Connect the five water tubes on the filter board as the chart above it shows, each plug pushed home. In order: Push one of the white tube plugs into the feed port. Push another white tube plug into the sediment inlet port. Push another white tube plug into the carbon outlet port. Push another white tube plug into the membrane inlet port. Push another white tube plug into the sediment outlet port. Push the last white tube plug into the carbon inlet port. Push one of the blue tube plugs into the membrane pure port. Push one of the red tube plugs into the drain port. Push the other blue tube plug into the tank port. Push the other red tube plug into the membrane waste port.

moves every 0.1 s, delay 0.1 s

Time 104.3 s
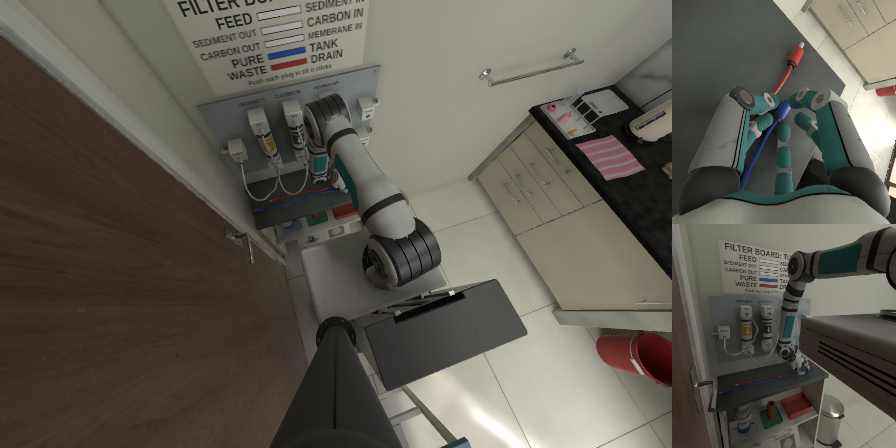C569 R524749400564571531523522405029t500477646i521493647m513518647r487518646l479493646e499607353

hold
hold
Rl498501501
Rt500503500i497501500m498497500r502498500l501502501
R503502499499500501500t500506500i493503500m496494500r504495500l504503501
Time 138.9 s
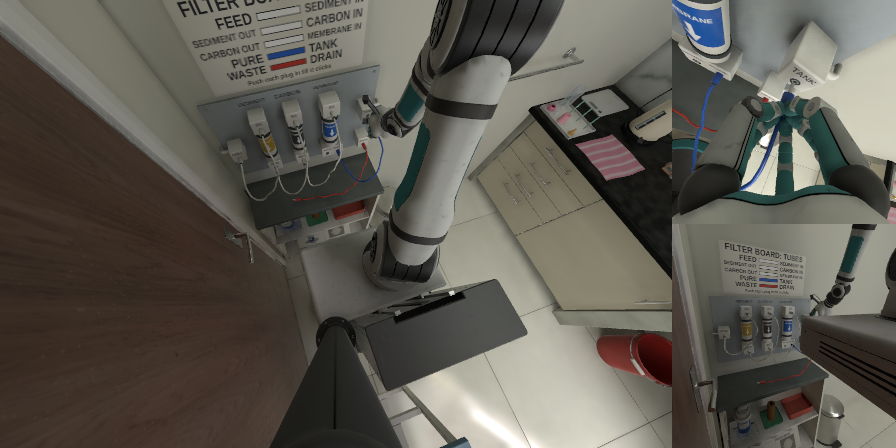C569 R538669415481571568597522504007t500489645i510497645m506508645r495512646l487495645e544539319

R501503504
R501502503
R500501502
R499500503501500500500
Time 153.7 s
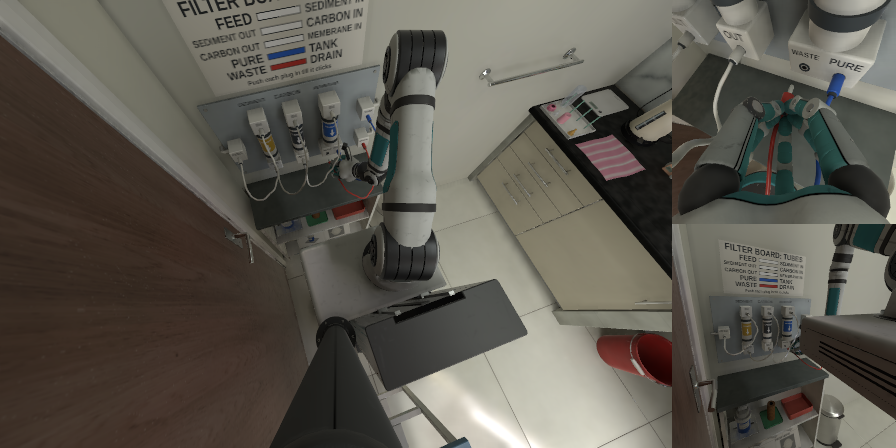C569 R501710396439558554569572501008t500488647i512496647m508510647r494511647l488496647e540573352

R501498500r498487495
Rl508507495
hold
hold
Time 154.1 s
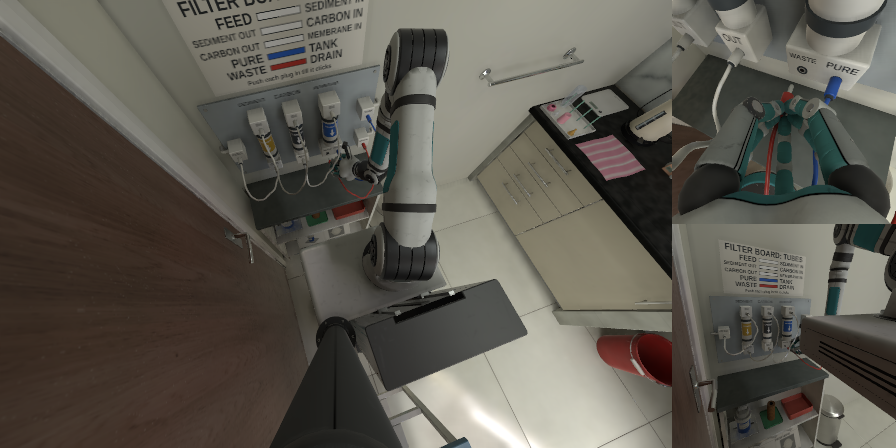C569 R501710396439558554569572501008t500488647i512496647m508510647r494510647l488495647e540572352

Rr498487494l509508495
hold
hold
hold
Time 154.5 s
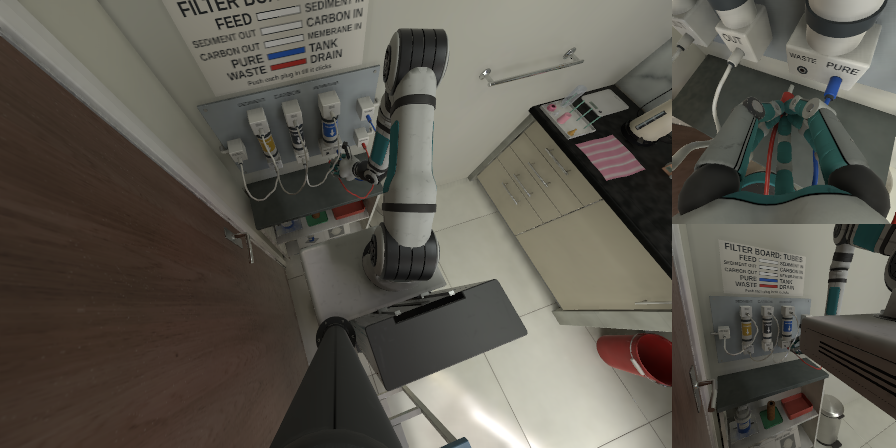C569 R501710396439558554569572501008t500488647i512496647m508510647r494510647l488495647e540572352

Rr498486494l509508495
hold
Rl510509494
hold
hold
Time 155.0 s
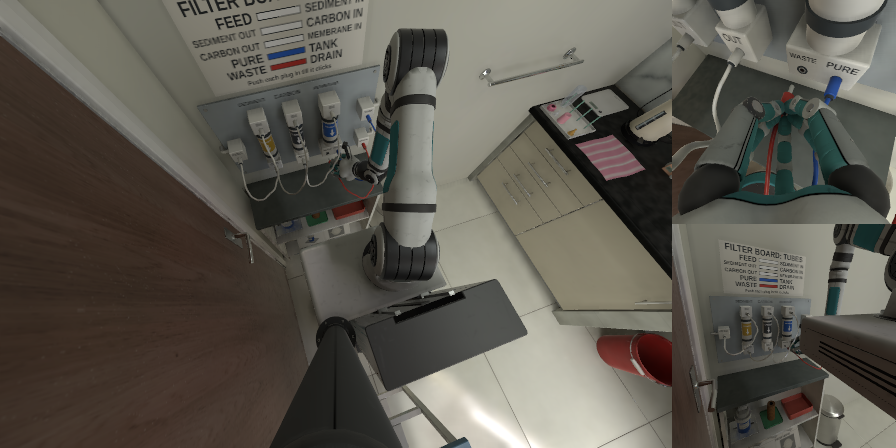C569 R501710396439558554569572501008t500488647i512496647m508510647r494510647l488496647e540572352

Rr497485493
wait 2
Rl510509493
Rl510510493
Rr497484493
Rl511510493
hold
Rr497484492
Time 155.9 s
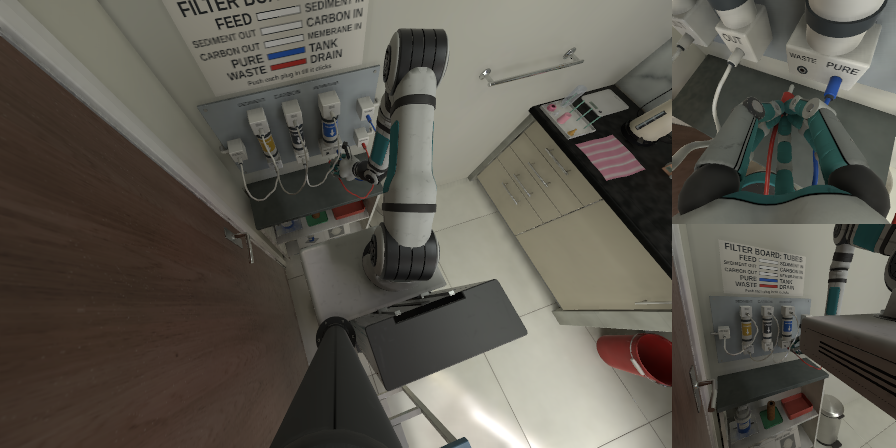C569 R501710396439558554569572501008t500488647i512496647m508510647r494510647l489496647e540572352

hold
Rr497483492
Rl511511492
hold
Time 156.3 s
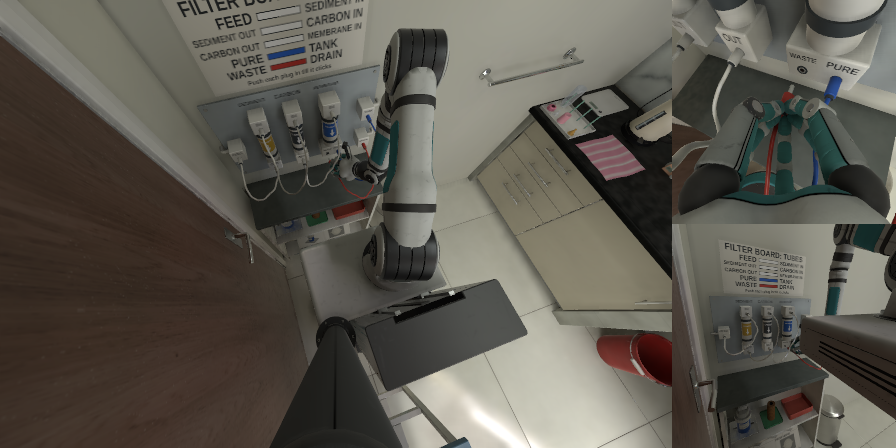C569 R501710396439558554569572501008t500488647i512496647m508510647r494510647l489496647e540572352

hold
R499498504500502500500
R498496509500503500500r496482492
R498495511500503500500
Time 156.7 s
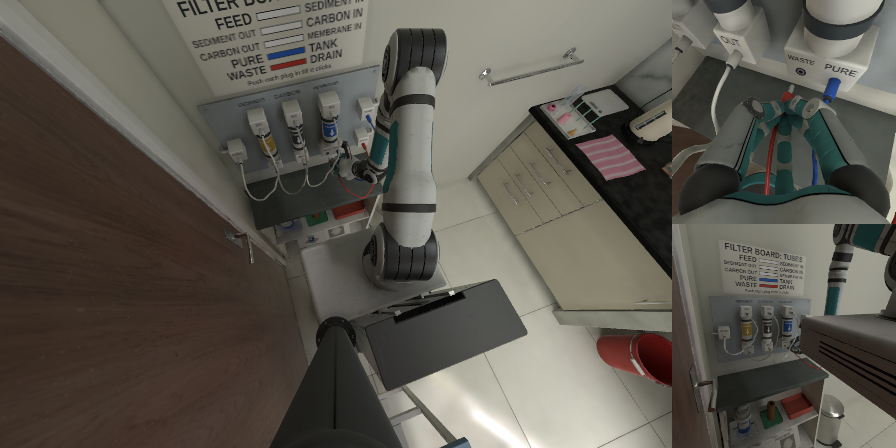C569 R501710398440558555569572499008t500488647i512496647m508510647r494510647l489496647e539572352

R498495510500503500500l512511492
R498498509
R498502507
R498504505r496481491l512512491
